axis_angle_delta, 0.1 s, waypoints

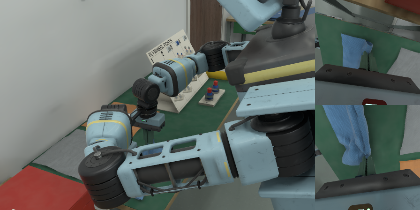R 505 -94 56, 1 -1 -100, 100 2 1, 2. L 509 92 53, 1 0 -100, 100 1 1, 2. Base. Camera 15 775 721, 41 -79 -46, -90 -44 -4

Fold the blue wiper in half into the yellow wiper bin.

right position: 2.4 0.0 -2.1; rotation: -0.37 -0.92 -0.09 0.8; gripper: 0.3
left position: 2.3 -0.1 -2.1; rotation: 0.10 -0.99 -0.01 2.1; gripper: 0.3
base: 0.0 0.0 0.0
